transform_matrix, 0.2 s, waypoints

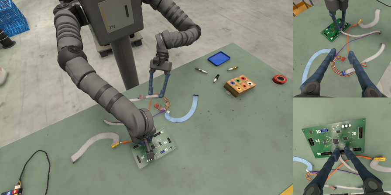R 698 -203 29, -4 3 -100, -5 -100 -2, 16. L 549 -44 121, 46 -51 -72, -84 -53 -16, 44. Camera 898 -252 692, -52 22 -83, 51 85 -9
right matrix: 0.998 -0.048 -0.042 0.698 -0.047 -0.999 0.027 -0.203 -0.043 -0.025 -0.999 0.029; gripper: 0.016
left matrix: 0.297 -0.836 0.462 0.549 -0.680 -0.525 -0.512 -0.044 0.671 -0.162 -0.724 0.121; gripper: 0.044

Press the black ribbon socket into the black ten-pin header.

right matrix: 0.998 -0.047 -0.042 0.699 -0.046 -0.998 0.030 -0.203 -0.044 -0.028 -0.999 0.028; gripper: 0.010
left matrix: 0.440 -0.717 0.541 0.591 -0.574 -0.688 -0.444 -0.090 0.691 -0.116 -0.714 0.104; gripper: 0.040
